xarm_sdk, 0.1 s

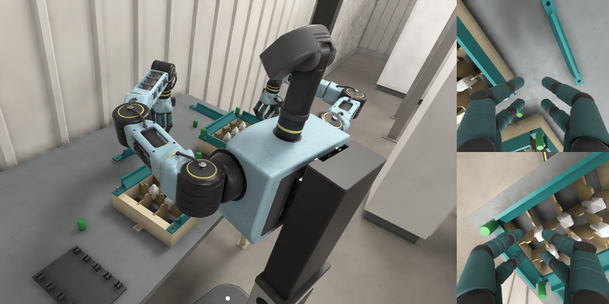R 424 -428 151, 0 0 -100, 26 97 0, 24, tips 19 -20 131, 19 20 131, -19 19 131, -19 -19 131. L 558 18 150, 0 0 -100, 97 -25 0, 23, tips 19 20 131, 19 -20 131, -19 -20 131, -19 20 131. Base. Camera -254 547 760, 54 -62 -57, -66 -73 17
right.set_servo_cartesian([423.8, -427.7, 150.9, -179.9, 0.0, 165.0])
right.set_gripper_position(182)
right.move_thumb(18.6, -20.2, 130.7)
right.move_index(18.6, 19.9, 130.8)
right.move_middle(-18.6, 19.4, 130.8)
right.move_ring(-18.6, -19.5, 130.8)
left.set_servo_cartesian([558.0, 17.8, 150.0, -179.8, -0.1, 75.4])
left.set_gripper_position(178)
left.move_thumb(18.6, 20.0, 131.2)
left.move_index(18.6, -19.6, 130.7)
left.move_middle(-18.6, -19.9, 131.2)
left.move_ring(-18.6, 20.2, 131.0)
base.move(0.0, 0.0, 0.0)

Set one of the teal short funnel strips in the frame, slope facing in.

right.set_servo_cartesian([424.1, -428.5, 150.5, -179.9, 0.0, 165.0])
right.set_gripper_position(183)
right.move_thumb(18.6, -20.1, 130.6)
right.move_index(18.6, 20.2, 130.9)
right.move_middle(-18.6, 20.0, 130.7)
right.move_ring(-18.6, -20.2, 130.6)
left.set_servo_cartesian([558.3, 17.0, 149.9, -179.8, -0.2, 75.4])
left.move_index(18.6, -19.7, 130.7)
left.move_middle(-18.6, -20.0, 131.2)
left.move_ring(-18.6, 20.3, 131.0)
base.move(22.0, -48.9, 5.3)
